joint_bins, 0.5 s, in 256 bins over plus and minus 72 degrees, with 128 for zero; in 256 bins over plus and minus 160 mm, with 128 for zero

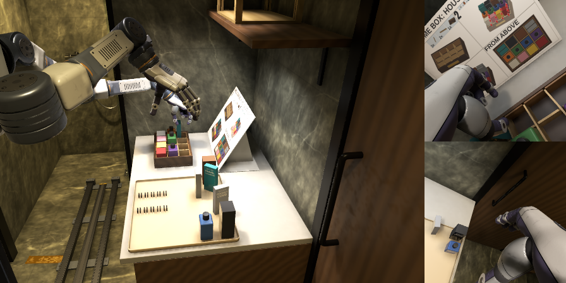R joints 91 4 -79 84 -126 93 -104, 587 90 447, 0 0 -100, 100 0 0, 96, tips 15 -12 123, 21 106 124, 4 106 125, -13 107 122, -28 104 102. L joints 10 50 13 61 61 -54 -28, 508 664 155, 3 1 -100, -99 -14 -3, 23, tips 15 -20 124, 15 -73 125, 6 -44 74, -10 -41 66, -21 -39 60. Torso joints 907. Base. Camera 743 -685 772, -6 88 -47, 100 8 1

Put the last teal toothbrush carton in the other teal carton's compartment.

128 128 128 128 128 128 128 255 128 128 128 128 128 128 128 128 128 128 128 128 128 128 128 135 119 114 144 121 125 134 61 128 128 128 128 128 128 128 128 128 128 128 128 128 128 128 128 128 128 128
